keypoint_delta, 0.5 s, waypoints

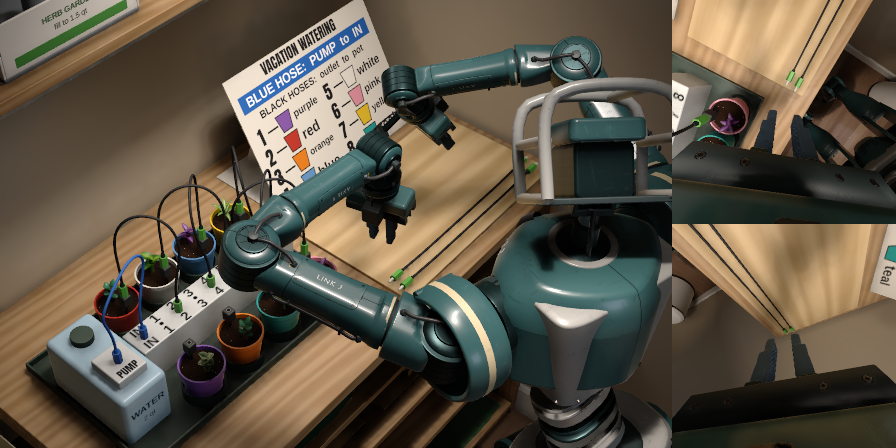R 213 1285 1575, 45 83 33, -58 -1 81, 22. L 91 1312 1344, 7 99 13, 90 -1 -43, 22. Base. Camera 1488, 0 69 72, 100 -1 0

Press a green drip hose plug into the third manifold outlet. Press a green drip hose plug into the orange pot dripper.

R635599585497495525488495517 L571588597434490398440489409 B500500500
